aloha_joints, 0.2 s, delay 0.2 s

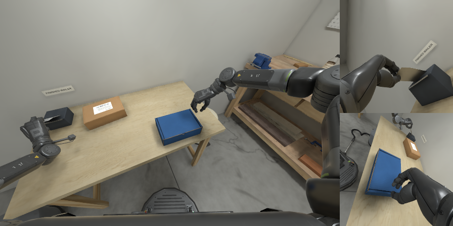R joints 104 38 -126 77 -31 52 101, 511 -173 1013, 0 0 -100, 2 100 0, 13, tips 15 33 124, 24 61 126, 7 61 126, -10 40 66, -21 39 60. L joints 11 73 -48 79 -55 -66 133, 453 686 991, 61 69 -39, -40 -15 -90, 0, tips 15 -43 123, 23 -54 125, 6 -53 124, -10 -42 57, -22 -42 51. Torso joints 389. Base. Head -1 48. Camera 71 1 1479, 67 -1 -74, -2 -100 0
[0.199, 1.279, -0.846, 1.375, -0.962, -1.146, 2.319, 0.00, 0.015, -0.043, 0.123, 0.023, -0.054, 0.125, 0.006, -0.053, 0.124, -0.010, -0.042, 0.057, -0.022, -0.042, 0.051, 1.811, 0.656, -2.199, 1.336, -0.549, 0.906, 1.766, 0.14, 0.015, 0.033, 0.124, 0.024, 0.061, 0.126, 0.007, 0.061, 0.126, -0.010, 0.040, 0.066, -0.021, 0.039, 0.060, 0.389, 0.000, 0.000, 0.000, -0.018, 0.837]

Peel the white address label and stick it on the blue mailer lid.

[0.065, 1.526, -0.849, 1.670, -0.812, -1.304, 2.328, 0.00, 0.017, -0.053, 0.120, 0.022, -0.048, 0.123, 0.006, -0.048, 0.122, -0.010, -0.043, 0.056, -0.021, -0.042, 0.051, 1.810, 0.655, -2.199, 1.334, -0.549, 0.907, 1.766, 0.14, 0.015, 0.032, 0.124, 0.024, 0.061, 0.125, 0.006, 0.061, 0.126, -0.010, 0.040, 0.065, -0.021, 0.039, 0.059, 0.389, 0.000, 0.000, 0.000, -0.018, 0.837]
